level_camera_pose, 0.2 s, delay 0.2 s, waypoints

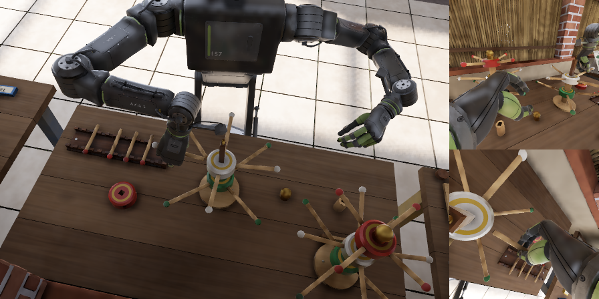R -94 853 511, -8 85 52, -27 48 -83, 7, tips 14 36 125, 24 58 126, 6 59 125, -10 43 55, -22 42 50. L 393 811 552, -73 68 -10, 23 38 89, 30, tips 15 -24 125, 24 -69 126, 6 -69 125, -10 -40 66, -21 -39 60. Base. Camera 1073, 4 85 52, 100 -5 0
R476713378492585552473548417007t500500500i500500500m500500500r500500500l500500500 L598703388427568490523538589030t500500500i500500500m500500500r500500500l500500500 B500500500

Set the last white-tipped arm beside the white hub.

R477714378492585552473548417000t501514496i498493498m500494497r500499500 L598703388427568490523538589029i500501500r499500500l500501499
